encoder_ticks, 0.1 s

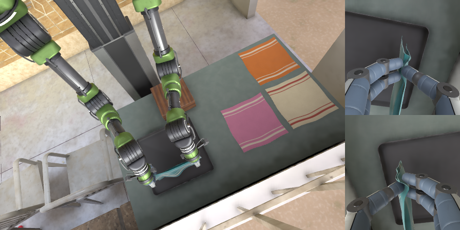R joints -16 17 92 -14 -72 -160, 617 -91 167, 0 0 -100, -100 7 0, 0, tips 0 -6 141, 12 8 144, -12 8 144. L joints -14 17 92 -12 -71 -163, 620 113 167, 0 0 -100, 100 7 0, 0, tips 0 7 142, 12 -8 144, -12 -9 144. Torso joints 720. Base. Camera 814 129 1081, -43 -2 -90, 39 90 -20
1863,2246,3092,1892,1234,228,0,0,-6,141,12,8,144,-12,8,144,1894,2240,3100,1916,1239,196,0,0,7,142,12,-8,144,-12,-9,144,720,0,0,2048

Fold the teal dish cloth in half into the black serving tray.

1872,2289,3019,1894,1267,227,0,0,6,135,12,-2,140,-12,-3,139,1904,2281,3030,1916,1273,199,0,0,-6,135,12,2,140,-12,2,139,720,0,0,2048
